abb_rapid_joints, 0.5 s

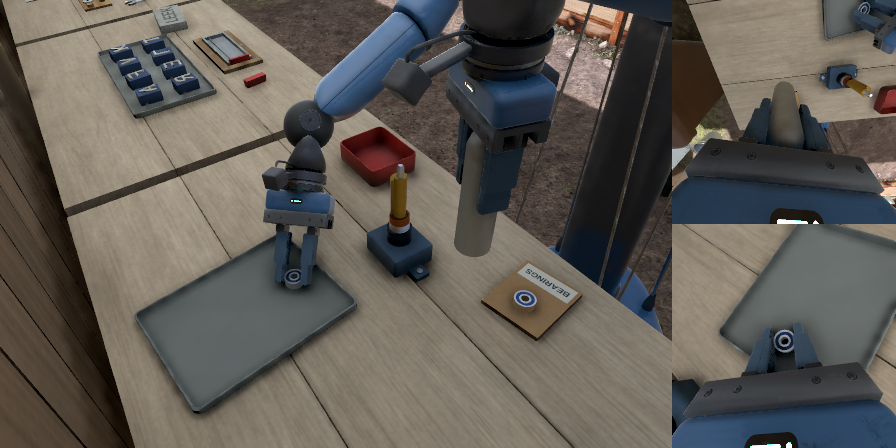R joints 14 28 39 47 -40 108, 685 -253 22, 62 34 -70, 48 -88 0, 28. L joints -21 47 64 0 -111 166, 637 -5 274, -1 -1 -100, -59 -81 1, 37. Torso joints 818. Base. Camera 1015 162 591, -53 -52 -67, -65 76 -7
T_ROB_R: MoveAbsJ [13.7,28.0,38.7,47.4,-40.4,107.6], vmax, fine, tool0;
T_ROB_R: g_MoveTo 27.6;
T_ROB_L: MoveAbsJ [-21.4,46.8,63.8,0.5,-110.8,165.6], vmax, fine, tool0;
T_ROB_L: g_MoveTo 37.5;
Set_torso [818.4];
Set_base [0.0,0.0,0.0];

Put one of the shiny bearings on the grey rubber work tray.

T_ROB_R: MoveAbsJ [13.5,24.3,49.2,42.0,-45.2,114.9], vmax, fine, tool0;
T_ROB_R: g_MoveTo 42.6;
T_ROB_L: MoveAbsJ [-21.5,46.6,64.6,0.5,-111.4,165.6], vmax, fine, tool0;
T_ROB_L: g_MoveTo 27.6;
Set_base [0.1,0.0,0.0];
